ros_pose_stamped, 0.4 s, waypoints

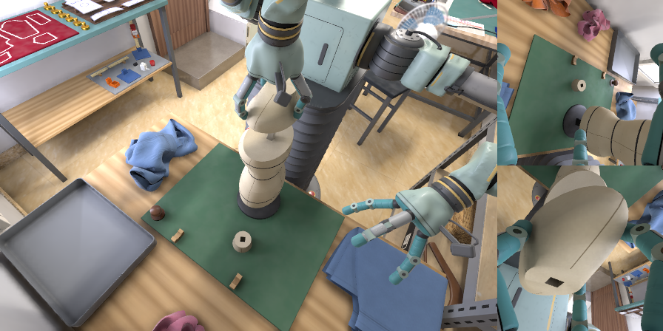R 410 59 446, -18 -10 -98, 18 -98 7, 95, tips 0 -64 146, 47 25 147, -43 23 147. L 487 355 308, 66 -40 -64, 54 -34 77, 142, tips 0 88 143, 76 -43 144, -76 -43 144. Base. Camera 758 234 767, -50 -29 -82, -57 82 6
right_pose: {position: {x: 0.4099, y: 0.0588, z: 0.4462}, orientation: {x: 0.991, y: 0.086, z: -0.093, w: 0.042}}
right_gripper: {position: 0.0952}
right_thumb: {thumb_x: 0.0000, thumb_y: -0.0644, thumb_z: 0.1460}
right_index: {index_x: 0.0473, index_y: 0.0252, index_z: 0.1469}
right_middle: {middle_x: -0.0428, middle_y: 0.0234, middle_z: 0.1469}
left_pose: {position: {x: 0.4865, y: 0.3549, z: 0.3077}, orientation: {x: 0.790, y: 0.440, z: 0.211, w: 0.371}}
left_gripper: {position: 0.1421}
left_thumb: {thumb_x: 0.0000, thumb_y: 0.0875, thumb_z: 0.1434}
left_index: {index_x: 0.0757, index_y: -0.0433, index_z: 0.1439}
left_middle: {middle_x: -0.0759, middle_y: -0.0434, middle_z: 0.1437}
base: {forward: 0.0000, left: 0.0000, turn_left: 0.000}

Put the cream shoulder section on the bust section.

right_pose: {position: {x: 0.4105, y: 0.0587, z: 0.3935}, orientation: {x: 0.991, y: 0.085, z: -0.093, w: 0.041}}
right_gripper: {position: 0.0798}
right_thumb: {thumb_x: 0.0000, thumb_y: -0.0307, thumb_z: 0.1434}
right_index: {index_x: 0.0283, index_y: 0.0012, index_z: 0.1419}
right_middle: {middle_x: -0.0266, middle_y: -0.0003, middle_z: 0.1409}
left_pose: {position: {x: 0.4866, y: 0.3552, z: 0.3076}, orientation: {x: 0.790, y: 0.441, z: 0.211, w: 0.371}}
left_thumb: {thumb_x: 0.0000, thumb_y: 0.0880, thumb_z: 0.1441}
left_index: {index_x: 0.0764, index_y: -0.0438, index_z: 0.1435}
left_middle: {middle_x: -0.0760, middle_y: -0.0434, middle_z: 0.1436}
